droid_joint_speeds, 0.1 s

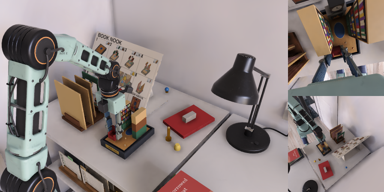R joints -22 13 4 118 -1 49 13, 391 173 57, 0 0 -100, 24 -97 0, 35. Torso joints 184. Base. Camera -19 -599 817, 48 67 -57, 80 -60 -3

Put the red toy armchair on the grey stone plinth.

[0.00, 0.01, 0.00, -0.01, -0.01, 0.00, 0.01, 0.67, 0.000, 0.000, 0.000, 0.00]
